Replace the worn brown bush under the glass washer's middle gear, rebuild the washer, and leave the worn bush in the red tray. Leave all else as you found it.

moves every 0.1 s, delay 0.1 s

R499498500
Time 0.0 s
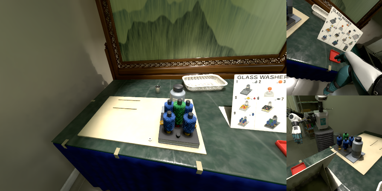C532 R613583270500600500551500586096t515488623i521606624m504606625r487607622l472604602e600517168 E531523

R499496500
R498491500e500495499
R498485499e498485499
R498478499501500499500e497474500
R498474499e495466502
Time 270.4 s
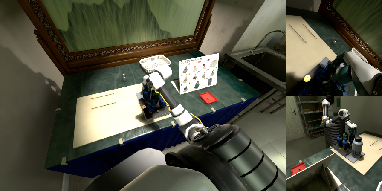C549 R505629381500600500445500584014t515533623i524562625m507561625r490543556l478542551e554617299 E468549

R501501503
R501502501t502516495i498489496m499492496
R500502500
hold
R498499499
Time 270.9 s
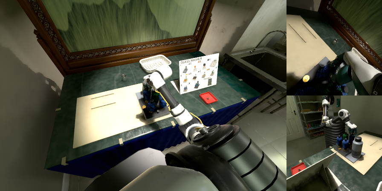C549 R506631382500600500445500584014t515532623i524562625m506561624r490543556l478542551e554617299 E468549

R497498499
R498499498
R498499497
R500499497
R500498497
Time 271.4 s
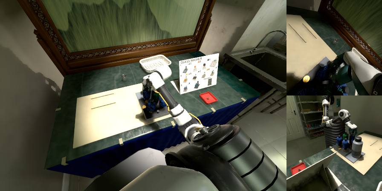C549 R505631382500600500445500584014t515532623i524562625m506561624r490543556l478542551e553617299 E468549

R501498498
R501499499
R501499500
R500499501
Rm500494498
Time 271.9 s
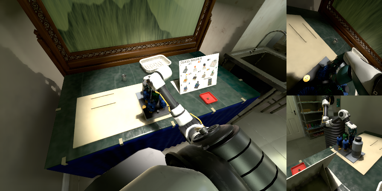C549 R506631381500600500445500584014t515532623i524562625m506561624r490543556l478542551e554617298 E468549

R498499501
R498499499
hold
R499502497
R500504498
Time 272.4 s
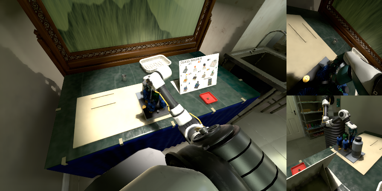C549 R505631382500600500445500584014t515532623i524562625m506561625r490543556l478542551e554617299 E468549

hold
R500504499
hold
hold
R499500499
R499497499
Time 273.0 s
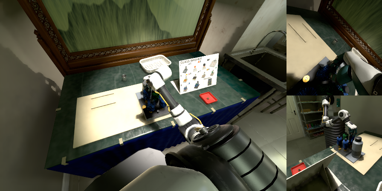C549 R506631382499600501445499584014t514533623i524562625m506561624r490543556l478542551e554617299 E468549

R499493499
R499490499
hold
hold
hold
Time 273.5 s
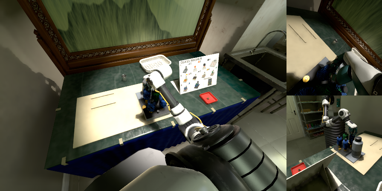C549 R505629382500600500445500584014t514532623i524562625m506561625r490543556l478542551e554616299 E468549

hold
R500499498
R501500496
R502502496
R502502498
R500501500
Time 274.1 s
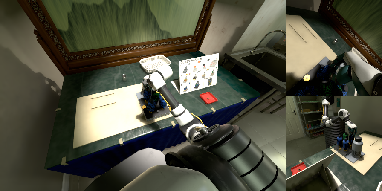C549 R506630381500600500445500584014t514532623i524562625m506561625r490543556l478542551e555616299 E468549

R498500500
R497499500
R497499499
R498499498
R498499497
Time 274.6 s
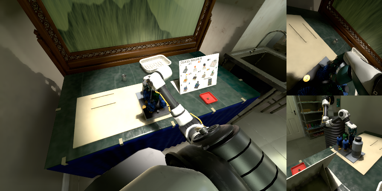C549 R506631381500600500445500584014t514532623i524562625m506561625r490543556l478542551e554617298 E468549

R499498496
R500498497
R502499498
R502499499
R501499500
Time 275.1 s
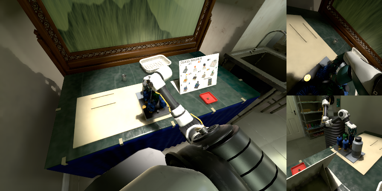C549 R506631381500600500445500584014t514532623i524562625m506561625r490543556l478542551e555617298 E468549

R500499501
R499499501
R498499501
R498499499
hold
